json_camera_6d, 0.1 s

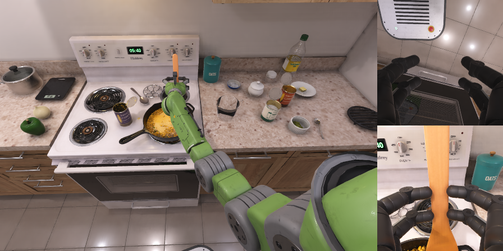R -61 -226 901, -1 -58 81, 100 -1 0, 17, tips 18 -17 129, 18 16 131, -18 17 130, -18 -17 128. L -225 531 622, 0 64 77, -95 23 -20, 59, tips 18 38 147, 18 -38 147, -18 -38 147, -18 38 147. Base. Head -18 50. Camera 1643, 0 -64 -77
{"right": {"position": [-0.061, -0.226, 0.901], "rotation": [-0.006, -0.814, -0.581, 1.000, -0.011, 0.005], "gripper": 0.017, "thumb": [0.018, -0.017, 0.129], "index": [0.018, 0.016, 0.131], "middle": [-0.018, 0.017, 0.130], "ring": [-0.018, -0.017, 0.128]}, "left": {"position": [-0.225, 0.531, 0.622], "rotation": [0.305, 0.732, -0.610, -0.952, 0.233, -0.196], "gripper": 0.059, "thumb": [0.018, 0.038, 0.147], "index": [0.018, -0.038, 0.147], "middle": [-0.018, -0.038, 0.147], "ring": [-0.018, 0.038, 0.147]}, "base": [0.000, 0.000, 0.000], "head": [-0.310, 0.872]}

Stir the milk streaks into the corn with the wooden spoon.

{"right": {"position": [-0.094, -0.242, 0.915], "rotation": [-0.006, -0.814, -0.581, 1.000, -0.013, 0.008], "gripper": 0.002, "thumb": [0.018, -0.004, 0.122], "index": [0.018, -0.009, 0.110], "middle": [-0.018, -0.009, 0.109], "ring": [-0.018, 0.007, 0.114]}, "left": {"position": [-0.225, 0.530, 0.622], "rotation": [0.305, 0.731, -0.610, -0.952, 0.234, -0.195], "gripper": 0.060, "thumb": [0.018, 0.037, 0.147], "index": [0.018, -0.038, 0.147], "middle": [-0.018, -0.038, 0.147], "ring": [-0.018, 0.038, 0.147]}, "base": [0.000, 0.000, 0.000], "head": [-0.310, 0.872]}
